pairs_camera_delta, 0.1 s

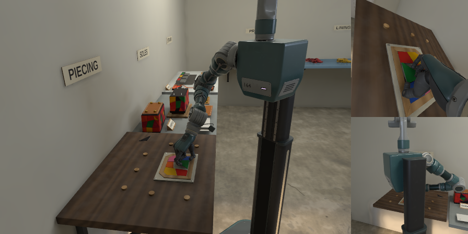R 47 214 1125, 6 95 32, -76 25 -60, 28, tips 16 18 107, 16 79 108, 7 44 66, -10 41 60, -21 41 54. Base. Camera 1446, -4 -93 -36

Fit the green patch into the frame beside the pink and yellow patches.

position x=+0 y=+1 z=+1 rotation rx=-1.2 ry=+0.3 rz=-0.6 grip=-15 thumb thumb_x=+0 thumb_y=+3 thumb_z=-1 index index_x=+0 index_y=-4 index_z=-1 middle middle_x=+0 middle_y=+0 middle_z=+0 ring ring_x=+0 ring_y=+0 ring_z=+0 little little_x=+0 little_y=-1 little_z=+1 | base forward=+0 left=+0 turn_left=+0.0
